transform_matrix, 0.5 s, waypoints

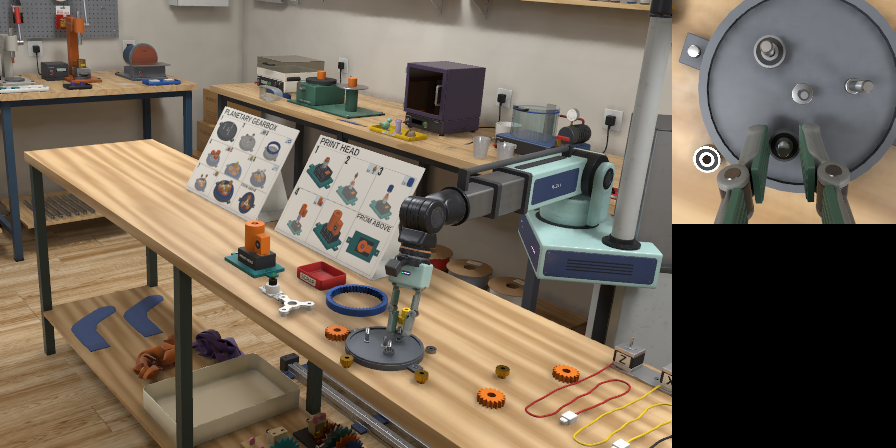R 474 564 44, 12 30 -95, 92 -39 -1, 20. Base. Camera 504 1917 707, 8 -94 -32, -99 -10 5
matrix: 0.369 0.922 0.117 0.474 0.873 -0.387 0.296 0.564 0.318 -0.007 -0.948 0.044; gripper: 0.020
base: 0.000 0.000 0.000

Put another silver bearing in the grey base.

matrix: 0.367 0.922 0.122 0.474 0.874 -0.387 0.295 0.564 0.319 -0.002 -0.948 0.033; gripper: 0.000
